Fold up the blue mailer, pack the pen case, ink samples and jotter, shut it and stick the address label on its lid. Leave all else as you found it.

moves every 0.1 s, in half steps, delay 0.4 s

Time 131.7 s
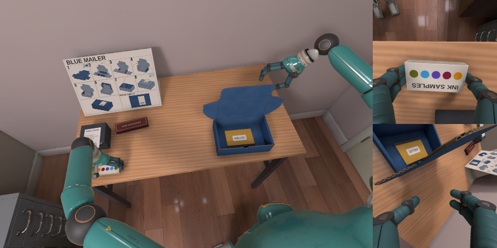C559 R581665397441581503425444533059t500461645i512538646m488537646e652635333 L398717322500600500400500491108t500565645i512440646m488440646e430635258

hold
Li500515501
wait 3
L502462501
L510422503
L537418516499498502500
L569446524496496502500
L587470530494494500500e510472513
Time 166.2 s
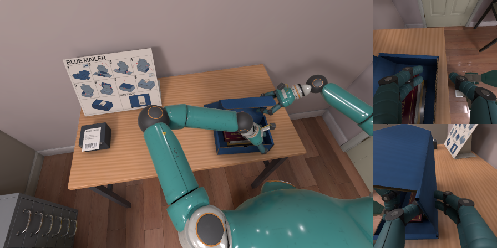C559 R570685377416553493493503600004t500484643i512505645m488505645e666660323 L570694340554584508507505400059t500541645i512465647m488465647e468626327

L453404512498502493500
L444410526498502490500
L432426542499504489500e448498456
L423442553498504487500
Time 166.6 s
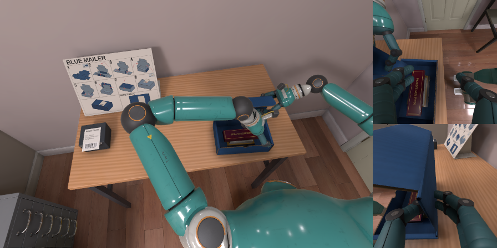C559 R570685377415553493493503600004t500484643i512505645m488505645e666660323 L564670339555583509506506400084t500551645i512451647m488450647e461613320

L418460562499504486500
L415478569500504487500
L414494573499502489500
L414504573499502489500
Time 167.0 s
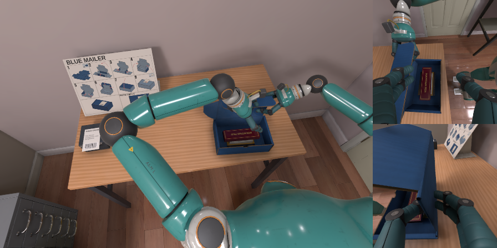C559 R570685377415553493493503600004t500484643i512505645m488505645e666660323 L551652346561579507505505400084t500551645i512451647m488450647e450610310

L415514572501502490500e491526498
L416522570501502490500e496526502
L419534570502500491500
R500504500 L422546570502500491500
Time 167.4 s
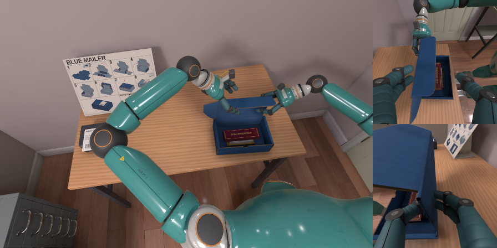C559 R570685377416553493493503600004t500484643i512505645m488505645e666660323 L533647361569572504503503400084t500551645i512451647m488450647e442616305

R500510500 L427554567502498491500
R500518500 L435566563503498490500
R500526500t500515494i500489495m500486494 L448580558505496488500
R500532500t500517493i500487494m500484493 L463592553506496487500e522556524
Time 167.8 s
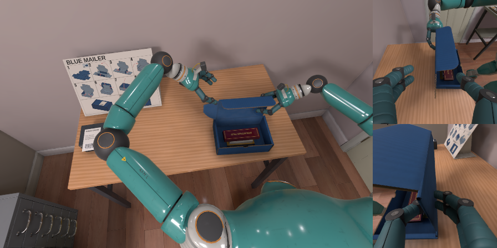C559 R570685377415553493493503600004t500484644i512504645m488505645e666660323 L515653377575567504502504400084t500551645i512451647m488450647e441623306

R501534498t500520491i500484492m500484492 L484602544506496487500
Rt500521490m500483491 L499600536506496487500
Ri500484492 L502564523505496491500e518554507
L499522510e504524498
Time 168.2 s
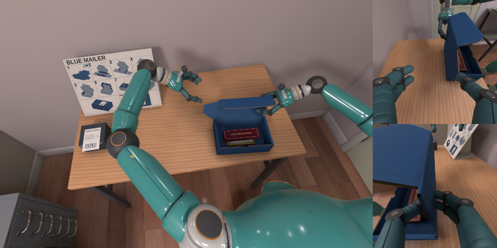C559 R570685377415552493493502600003t500484643i512504645m488504645e666661323 L502667389580559507504506400084t500551645i512451647m488450647e445633311

L500500503
hold
hold
R500536500 L532498490504502501500t500493500i500505500m500505500
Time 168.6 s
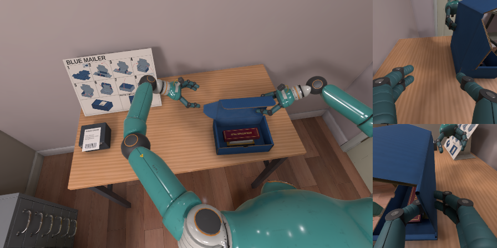C559 R570685377415551493493502600003t500484643i512504645m488504645e666661323 L501684395585552511507510401084t500551645i512451647m488450647e450647315

R500542500 L560496473507502501500
L545498460506502500500i500505500
L516498456t500498500i500505500m500505500
L505502457i500505500m500505500
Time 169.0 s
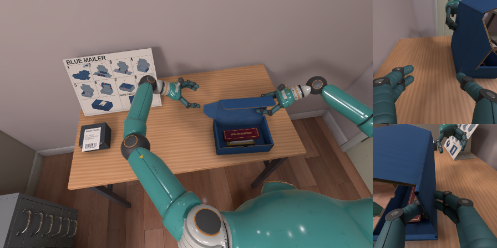C559 R570686377414551493493502600003t500484643i512504645m488504645e666661323 L502684395584553511507510401084t500551645i512451647m488450647e450647315

L507502458t500499500i500505500m500505500
L511504459497500500500t500495500i500505500m500505500e475488474
R500540500 L517504462494500500500t500495500i500505500m500505500e480488477
L522504469493502499500t500495500i500505500m500505500e488492487
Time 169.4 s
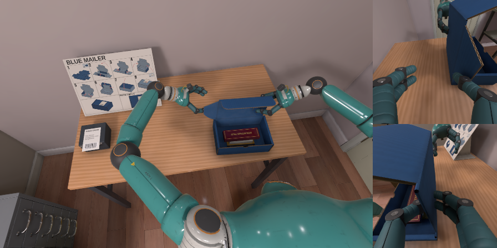C559 R570686377414551493493502600003t500484643i512503645m488504645e666661323 L510684385584552512505514401070t500544645i512457647m488456647e443648308

L525504474491502498500t500496501i500505500m500505500
L530504481491500498500t500496501i500505500m500505500
L533502486490500499500t500496501i500505500m500505500
L533502492490500499500t500496500i500505500m500505500
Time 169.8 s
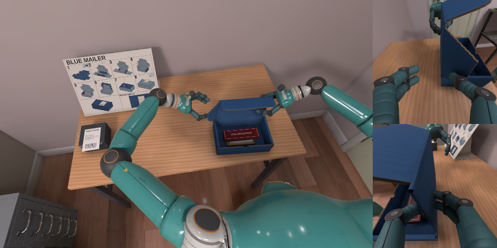C559 R570686377414551493493502600003t500483643i512503644m488504645e666662323 L513684375584553510505511401054t500534645i512463647m488463647e437645301

L535502496493500499500t500496500i500505500m500505500
L534502500493500499500t500496501i500505500m500505500
L534500503t500497501i500505500m500505500
L530500508t500496501i500505500m500505500
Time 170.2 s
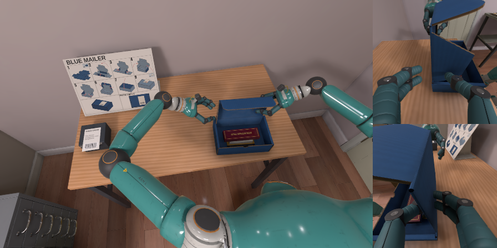C559 R570686377414551493493502600003t500483643i512503644m488504645e666662323 L519685371584553507505505400042t500527645i512468647m488467647e436645301

L531500510t500495500i500505500m500505500
L526502512t500500499i500505500m500505500
L524502515t500502500i500505500m500505500
L520502514i500505500m500505500
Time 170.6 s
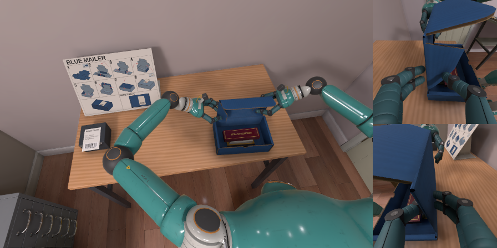C559 R570686377414551493493502600003t500483643i512503644m488504645e666662323 L526685370585553505505501400032t500522646i512474647m488473647e439646304

L515502513i500505500m500505500
L509502511i500505500m500506500
L504502511i500505500m500506500
Li500505500m500506500
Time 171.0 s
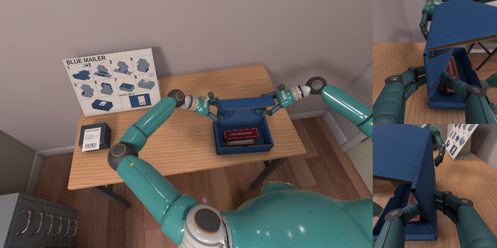C559 R570686377414551493493502600003t500483643i512503644m488504645e666662323 L531685372585553505505501400025t500521645i512479647m488479647e441646307

L499502507i500505500m500506500
L499502504i500505500m500506500
L502502501i500505500m500506500
Li500501500m500502499
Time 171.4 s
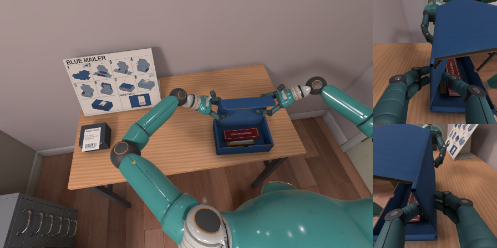C559 R570686377414551493493502600003t500483643i512503644m488504645e666662323 L533685374585553505505501400020t500522646i512485647m488485647e443647308

Lt500489497i500507497m500509496
Lt500479492i500514493m500516492
Lt500473487i500520490m500521489
Lt500481490i500519490m500521489
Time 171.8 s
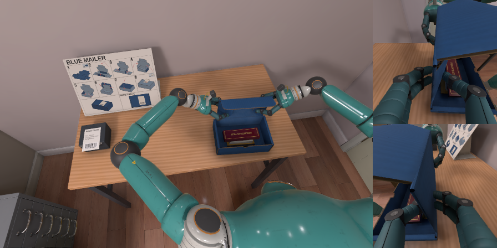C559 R570686377414551493493502600003t500483643i512503644m488504645e666662323 L533685374585553505506501400017t500523646i512489647m488489648e443647308

Lt500483492i500520490m500522489
R502536501
R502520501e502494501 Li500519491
R501506498501500496500 L498502499500502500500
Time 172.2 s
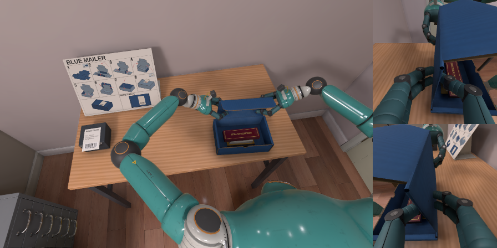C559 R570686377414551493493502600003t500483643i512502644m488503644e666662323 L533685374585553506506501400003t500512643i512493645m488492646e443647309

R501504490511500496500 L499504489510502501500e488492487
R501506480524502500500 L498506477523500501500
R501508474530502502500 L499508470530500502500
R502512473530500502500 L501512472530500502500
R504514474528500501500 L501514474529500503500
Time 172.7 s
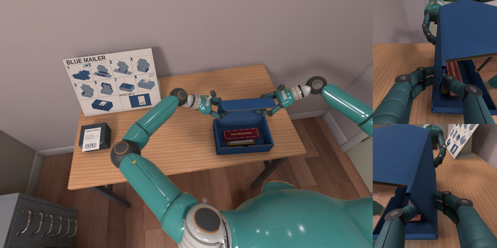C559 R570686377415553494493501600003t500483643i512503645m488504645e667660323 L533685374585553506505503400003t500513643i512494645m488493646e443647309

R504516474528500501500 L501518474529500503500
R504520474531500500500 L501520474530500502500
R504522477531500500500 L501524474530500502500
R504524477528500501500 L501526477529500503500
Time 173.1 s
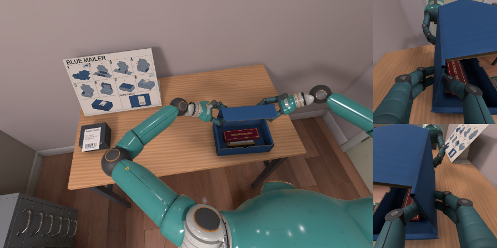C559 R570686372415552506494479598003t500484643i512503645m488504645e673660317 L533686369584551518505524403003t500513643i512494645m488493646e437646302

R503524481526500501500 L501526480524500502500
R502520488516500500500m500481490 L500522487514500502500
hold
hold
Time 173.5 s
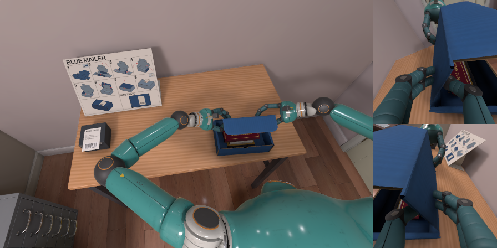C559 R571688367414548518494456590003t500484643i512503645m488505645e678662311 L533688364583547529505547412003t500513643i512495645m488493646e433647296

hold
R510508501500502500500t500511496i500493497m500490496 L499508504497500500500t500490496i500508496m500512495
R517506499503502500500t500499500i500499500m500499500 L499506510t500501500i500501500m500501500
R519502503503502500500t500499500i500501500m500501500 L495502512t500501500i500498500m500499500e503498505
R516498506t500497499i500502499m500502499 L492498512497500500500t500502500i500497500m500497500e500494503
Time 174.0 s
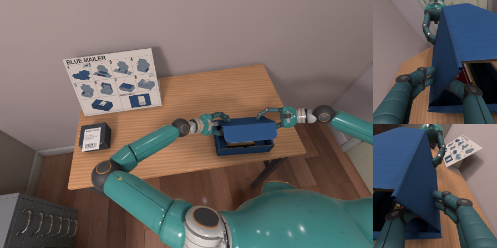C559 R571690365414545523494447584003t500483644i512502645m488506645e681663307 L534690362583544534505556417003t500513643i512495645m488492646e431648292

R510496506494500500500t500497500i500503499m500503499 L492494509494500500500t500503500i500496500m500496500
R508496506488500498500t500492500i500511499m500512499 L489494507490500499500t500508500i500488500m500488499
R509494508483500499500t500481501i500522499m500524499 L489494507484500500500t500519500i500480499m500479499
R512494508480500499500t500469500i500532498m500532499 L489494507480500499500t500530500i500470499m500475500
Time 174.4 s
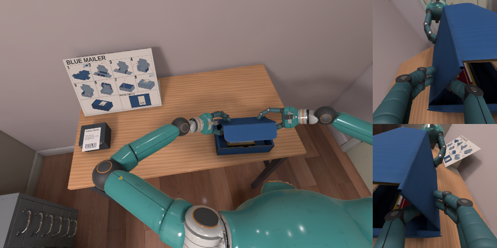C559 R573690365414544525495445583007t500482644i512504646m488507647e682663305 L534690363583544534504555417006t500516644i512494646m488491647e432648293

R515496505483500499500t500467499i500534498m500524501e500486506 L488496505483500499500t500537498i500463497m500474500
R519500503487500500500t500485500i500517500m500513501e503488500 L483500501487500500500t500532497i500479500
R527502502490500499500t500500501i500504501 L473502498490500499500t500509500i500492501
R533502502493500499500t500508501 L466502497493500499500t500493501i500502501
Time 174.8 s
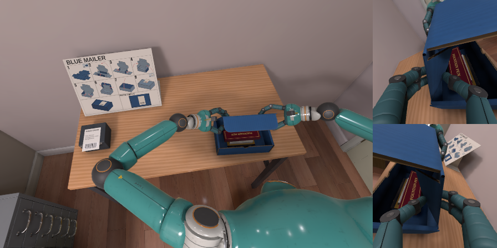C559 R575688367414546521495451587029t500472644i512518646m488519646e682662306 L531688364583546530504549413028t500525645i512481646m488480646e432647294

R523500504494500500500i500497501 L476500500493500499500t500486502i500503501m500499500
R509498508494500500500t500506500 L490498505t500489501
R508498509t500505500 L492498509497500500500t500493501
R516498509t500504500 L484498507t500495500
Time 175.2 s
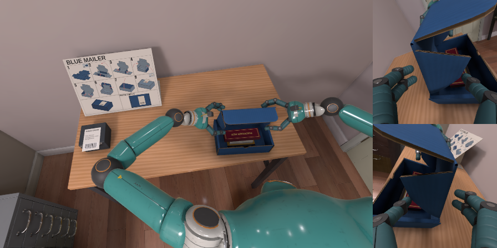C559 R579688367414549516495461592080t500446645i512545645m488542647e683660306 L527688365584549525505539408091t500562643i512451646m488456646e431646293

R526500506 L473498504
R537498506 L462502504t500499500
R552486500498502493500 L446508520493500505500t500501500
R559470493495502488500 L438516539487498510500
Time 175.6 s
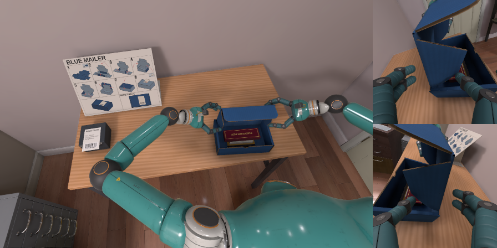C559 R583687369414549514495464593070t500455645i512542646m488542647e684659305 L523687366584549523505536407076t500547645i512454647m488455646e431646292

R533450483488504480500 L464522564477496515500
R501434474487506473500 L495534583470496519500e558498589
R485426471486506470500 L512536594469496521500e581496606
R482428469483506470500 L517538594468496522500
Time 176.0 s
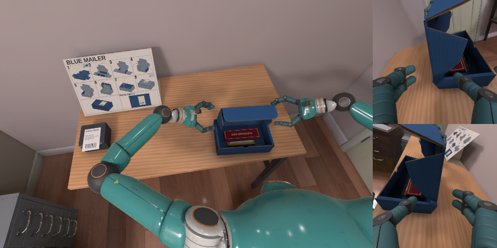C559 R591686369415551515495465593069t500456645i512542646m488542647e687657302 L515688368583551522504534406074t500546645i512454647m488455646e430646290

R477432472483508470500 L537538579473494519500
R470442477485508469500 L563542562479496516500
R457454482488506468500 L585544539
R445466487489504467500 L601542518497498503500
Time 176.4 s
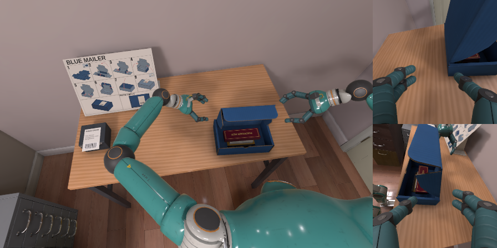C559 R594673364427567513493474596069t500456645i512542646m488542647e689641303 L511694384575565513503516401075t500546645i512454647m488455646e442646307

R434476494492502467500 L604540507e557516522
R426484497492502467500 L605538506
R425490499492502467500 L605538506
R425494499492502467500 L600538504
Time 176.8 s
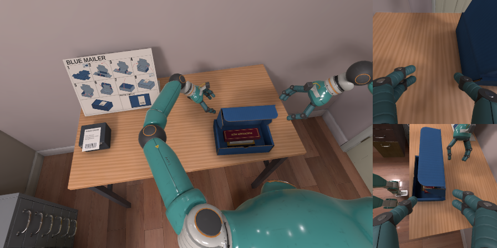C559 R588660359445583508494487599069t500456645i512542646m488542647e680632315 L524703397567574503504500400075t500546645i512454647m488455646e465649324

R426496497490502468500 L561520502
R429502497490500468500 L520506501
R430510496488500468500e380474524
R436516495488500471500e390470511 L498500499
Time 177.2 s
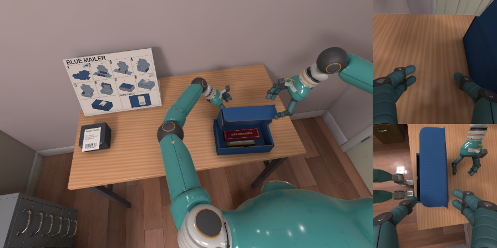C559 R571656358471596502494496600069t500456645i512542646m488542647e651623335 L550712399567574503505500400075t500546645i512454647m488455646e483655330

R463512497494500482500e435478502
R490504499
hold
hold
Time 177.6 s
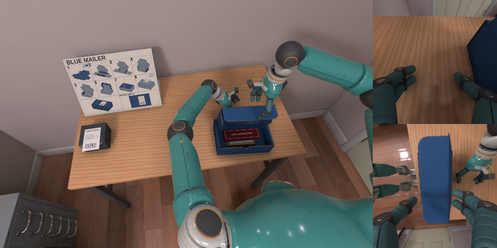C559 R558657358493600494495505600069t500456645i512542646m488542647e631619340 L555714399567574504505500400075t500546645i512454647m488455646e486655330

hold
hold
R498500499
R497500500
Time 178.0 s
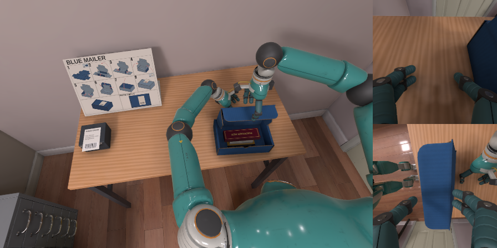C559 R554658357501600492495508600069t500456645i512542646m488542647e623616341 L555714399567574504505501400075t500546645i512454647m488455646e485655330

hold
hold
hold
R500534497497500500500 L501500490
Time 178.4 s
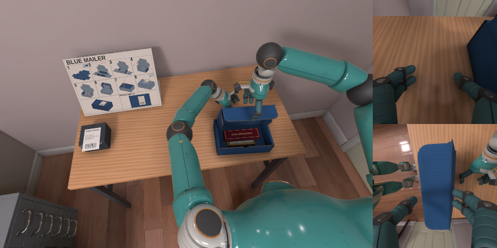C559 R554658357501600492495508600069t500456645i512542646m488542647e623616341 L555714399567574504505500400075t500546645i512454647m488455646e485655330

R497568492497502500500 L501498480
R498578475496502499500 L502500476499502502500
R501568456m500499500 L502498476
R502568454506500500500t500502500m500499500 L500500484500502500500
R503566463514500502500t500506500i500496500m500496500
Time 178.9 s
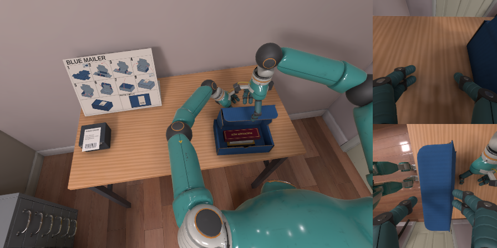C559 R553661357500600491495509599069t500456645i512542646m488542647e623618341 L555714398567574504505501400075t500546645i512454647m488455646e484655330

R501556483519500503500t500506500i500495500m500496500
R502544501520500501500t500506500i500495500m500495500e508508499
R500532516t500506500i500495500m500495500e503504500
R500522524
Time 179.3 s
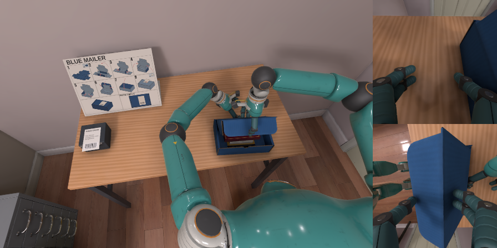C559 R553678349501600493496507600070t500456646i512543646m488543647e627628342 L555714393567574503504500400075t500546645i512454647m488455646e479655328

R501520527496500499500t500504499i500499500m500499500
R499518526493502499500t500503499
R501512517t500502499i500501500m500501500
Rt500503500m500501500
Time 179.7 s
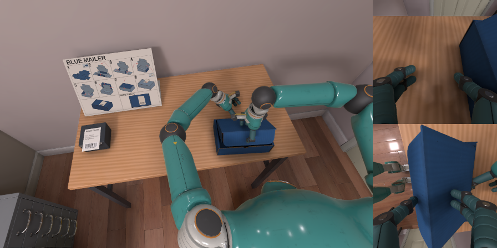C559 R553686349500600505496495600063t500458646i512538646m488539646e628629342 L555714393567574503504500400075t500546645i512454647m488455646e479655328

R502504507500500500500
hold
R502504507i500501500m500501500
R502508510t500505500
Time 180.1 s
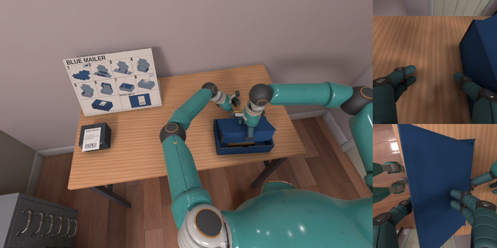C559 R553689352500600502496498600066t500455645i512538646m488538646e627631342 L555714393567574503504500400075t500546645i512454647m488455646e479655329

R504512511
R505516507508500499500 Lt500502500
R504520501518500500500t500509500m500499500
R504520498523502501500t500511500i500498500m500498500
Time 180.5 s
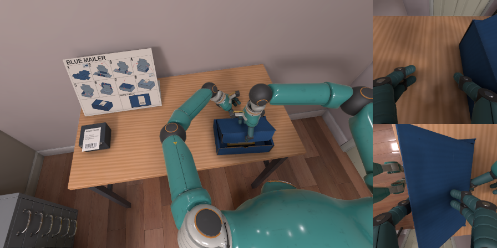C559 R553689353500600502496498600068t500454645i512538646m488539646e627631342 L555714393567574503504500400074t500546645i512454647m488455646e479655329

R504520498523502501500t500512500 Lt500502500
R503520500521500500500
R503516503517500499500 Lt500502500
R502510504510502501500
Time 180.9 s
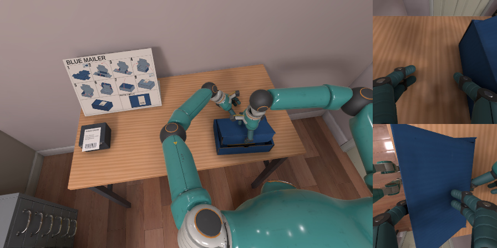C559 R553692352499599510496490599071t500451645i512539646m488540646e628632342 L555714393567574502504500400074t500546646i512454647m488455646e479655329

Rt500512500
Rm500497501 Lt500502500
Ri500497500m500496500
R503500505t500509500i500498500m500497500
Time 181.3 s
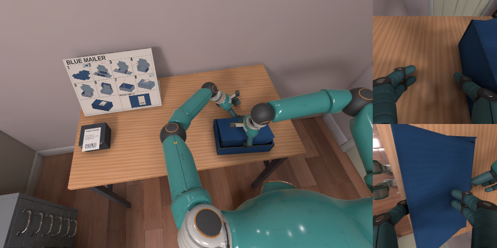C559 R553695351499597523496476597071t500452645i512540646m488540646e628632342 L555714394567574502503500400075t500546646i512454647m488455646e480655329

R504498493496500499500t500503500i500499500m500499500
R503496479491500498500t500499500i500501500m500501500 Lt500502499
R501498477483500499500t500496500i500501500m500501500
R500502484474500499500t500495500i500501500m500501500 L500500500t500499499
R502504491470500498500t500496500i500502500m500502500 Lt500498500
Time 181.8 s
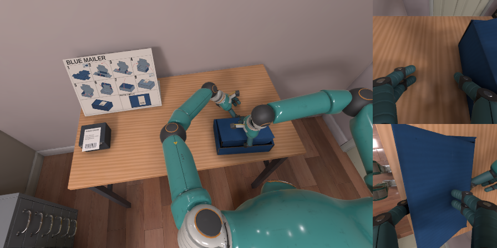C559 R553696351499597524496476597070t500453645i512540646m488541646e628633342 L555714393567574502503500400075t500547646i512454647m488455646e480655329

R502504491470500498500t500491500i500512500m500511500
R502506491476500498500t500494500i500514500m500512500
R502508491483502499500t500497500i500513500m500511500
R501510490490502499500i500504500e500504500 L502500507
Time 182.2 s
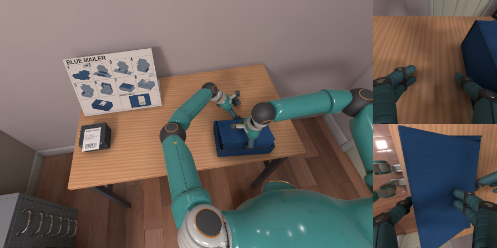C559 R554695346499599511496489599079t500449645i512545646m488546646e629634342 L555714393567574503504500400076t500548645i512454647m488455646e479655329

R501514493i500498500e500502500 L501500514
R501518496 L503500515
R501520498m500500501 L501502514
R500514500m500498501 L501500508
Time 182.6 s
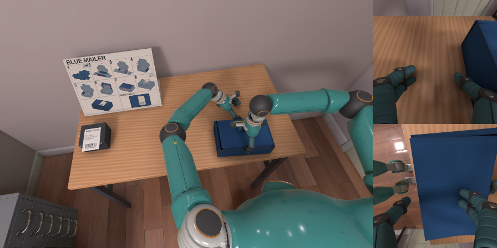C559 R554696344500600496496504600098t500443646i512559646m488558646e628636342 L555714393567574503504500400075t500546645i512454647m488455646e480655329

Ri500498501m500497501
Rm500496501
Ri500497501m500495501
Rm500494501
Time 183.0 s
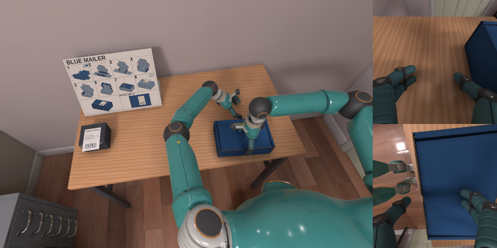C559 R554698343500600497496503600098t500443646i512557646m488561646e628636342 L555714396567574503504500400075t500546645i512454647m488455646e483655329

Rm500494501
R501512498i500497501m500493501 L500500503
Rm500492501 L499500504
hold
Rm500491502
Rm500491502
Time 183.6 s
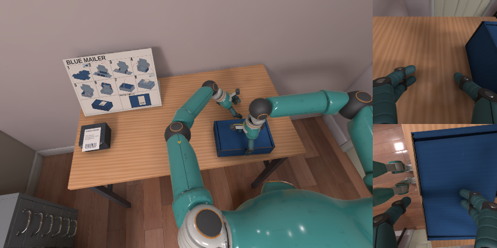C559 R554698343500600498497502600097t500443646i512556646m488560646e628636342 L555714396567574503504500400075t500546645i512454647m488455646e483655330

Rm500490502
R503488500492498501500t500504500i500493501m500492501 L482498506503500500500t500492500i500508500m500509500
R509448502i500494501m500493501 L449492514510498501500t500488500i500512500m500512500e457488492
R527428518494502510500i500495500m500496500 L423486519516496500500t500488500i500512500m500512500e436484485
R558448537496502523500t500502500i500496500m500496500 L416486518517496501500t500488500i500512500m500512500e437490481
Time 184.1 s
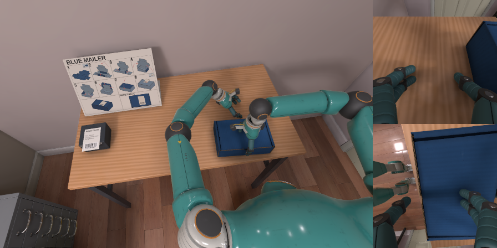C559 R554698343500600498497502600097t500443646i512556646m488559646e628636342 L555714397567574503504500400075t500546645i512454647m488455646e484655330

R582476552497502529500t500502500i500496500 L420488516516496503500t500488500i500512500m500512500e443494478
R590490558497504529500t500503500i500496500m500496500 L422488517517496504500t500488500i500512500m500512500e449494477
R586494563498504530500t500504500i500496500m500496500 L418488516519498503500t500498500i500502500m500502500e453492475
R584498564499504528500t500504500i500496500m500496500 L416490515519498503500t500489497i500508498m500508498e454494477
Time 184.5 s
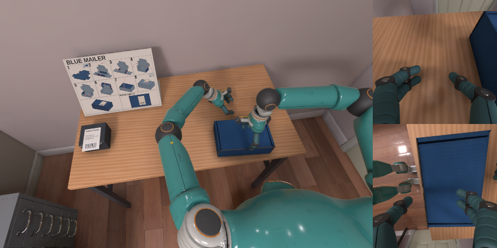C559 R558688345494600495496505600086t500447646i512550647m488551647e633633342 L543712400567574510506509401052t500535645i512465647m488466646e476653328

R583500566499504526500t500504500i500496500m500496500 L437492512513498503500t500498500i500502500m500502500
R582500567499502523500t500504500i500495500m500496500 L471498507t500490497i500509498m500508498
R582500567500502521500i500495500m500495500 Lt500500501i500501501m500501501
R582502565500502518500t500503500i500495500m500495500 L500502500t500496499i500503499m500503499
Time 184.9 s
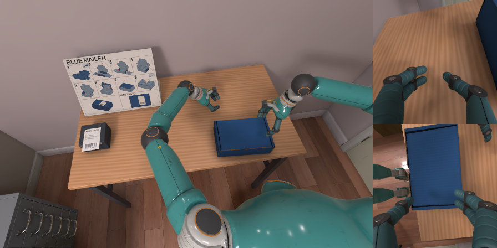C559 R577686358472596494498506600079t500450646i512545647m488547647e659635332 L525709404564573522508522403032t500525645i512475647m488476646e464652323

R583500563500500518500t500503500i500495500m500495500 Lt500489497i500508498m500508498
R584500559501500517500t500505500i500495500m500495500e516506485 Lt500500501i500501500m500501500
R588500554504500514500t500505500i500495500m500495500e513502488 Lt500505502i500498501m500498501
R592496550505500512500t500505500i500495500m500495500e511504491 Lm500495502
